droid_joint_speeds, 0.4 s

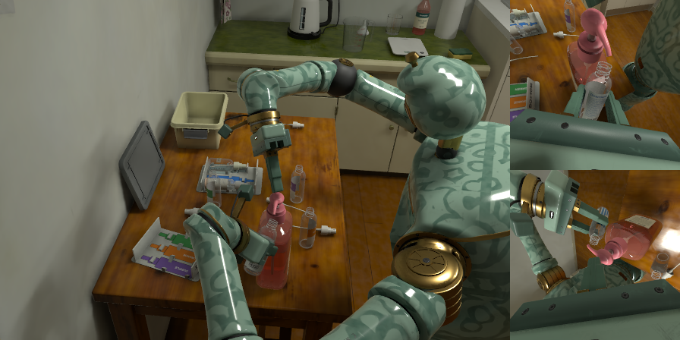R joints 121 9 -82 81 -71 94 4, 444 101 1028, -45 50 -74, 49 -55 -67, 0. L joints 95 66 -67 118 -81 91 -82, 438 179 930, -19 -67 -72, -96 27 0, 37. Torso joints 166. Base. Camera 186 779 1618, 33 -73 -60, -91 -42 1

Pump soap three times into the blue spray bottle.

[-0.12, 0.02, -0.05, 0.08, -0.05, -0.12, 0.01, 1.00, 0.00, 0.00, 0.00, -0.01, 0.00, 0.00, -0.01, 0.70, 0.000, 0.000, 0.000, 0.000]
